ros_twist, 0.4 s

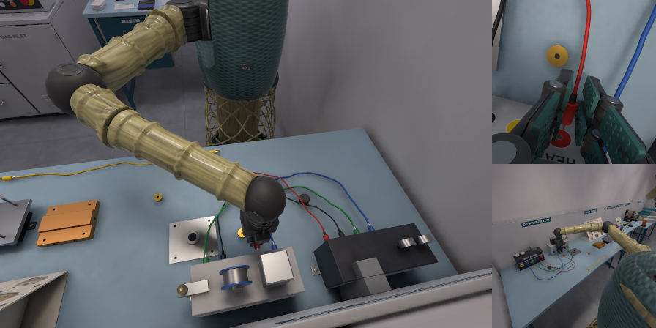R 823 -33 69, -1 0 -100, -10 100 0, 14. Base. Camera 1010 -97 692, -56 8 -82, 10 99 3

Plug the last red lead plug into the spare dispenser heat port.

twist: {linear: {x: 0.012, y: 0.001, z: 0.000}, angular: {x: 0.00, y: 0.00, z: 0.00}}
gripper: {position: 0.000}
cmd_vel: {linear: {x: 0.000, y: 0.000}, angular: {z: 0.000}}
